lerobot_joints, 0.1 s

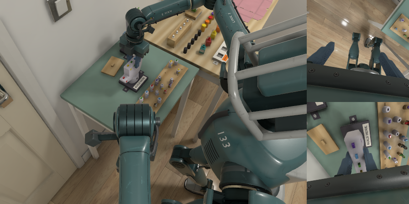R joints 119 58 -124 100 -74 74 144, 467 -309 124, 3 8 -100, -95 31 -1, 28. L joints 135 45 -97 118 -51 97 -107, 317 156 310, 0 0 -100, 0 -100 0, 110. Torso joints 313. Base. Camera 259 336 877, 9 -53 -84, -97 -25 5
{"right_j1.pos": 119.3, "right_j2.pos": 58.4, "right_j3.pos": -124.5, "right_j4.pos": 100.4, "right_j5.pos": -73.9, "right_j6.pos": 74.5, "right_j7.pos": 143.6, "right_grip.pos": 25, "left_j1.pos": 134.8, "left_j2.pos": 45.3, "left_j3.pos": -97.5, "left_j4.pos": 118.3, "left_j5.pos": -50.7, "left_j6.pos": 96.9, "left_j7.pos": -106.6, "left_grip.pos": 100, "t1.pos": 313.0, "forward.pos": 0.0, "left.pos": 0.0, "turn_left.pos": 0.0}

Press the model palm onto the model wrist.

{"right_j1.pos": 119.8, "right_j2.pos": 58.6, "right_j3.pos": -124.4, "right_j4.pos": 100.9, "right_j5.pos": -74.4, "right_j6.pos": 74.7, "right_j7.pos": 144.0, "right_grip.pos": 38, "left_j1.pos": 134.8, "left_j2.pos": 45.4, "left_j3.pos": -97.5, "left_j4.pos": 118.5, "left_j5.pos": -50.8, "left_j6.pos": 96.8, "left_j7.pos": -106.5, "left_grip.pos": 100, "t1.pos": 313.7, "forward.pos": -0.2, "left.pos": -0.1, "turn_left.pos": 0.0}
